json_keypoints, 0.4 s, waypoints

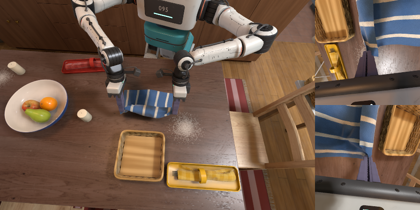R 633 -33 110, 36 11 -93, 88 27 38, 2. L 558 210 110, 36 11 -93, -89 -27 -37, 2. Base. Camera 845 215 754, -41 -13 -90, -34 94 2
{"right": {"points": [589.2, -46.6, 221.5, 622.8, -36.4, 106.2, 642.4, -30.4, 114.6]}, "left": {"points": [514.9, 197.6, 221.0, 548.1, 207.5, 105.6, 567.2, 213.4, 113.6]}, "base": [0.0, 0.0, 0.000]}

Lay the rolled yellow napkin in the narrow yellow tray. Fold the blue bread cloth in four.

{"right": {"points": [590.6, -64.1, 221.3, 625.1, -53.6, 106.4, 642.8, -48.2, 113.9]}, "left": {"points": [513.9, 190.4, 221.5, 547.6, 200.6, 106.3, 565.4, 206.0, 113.8]}}
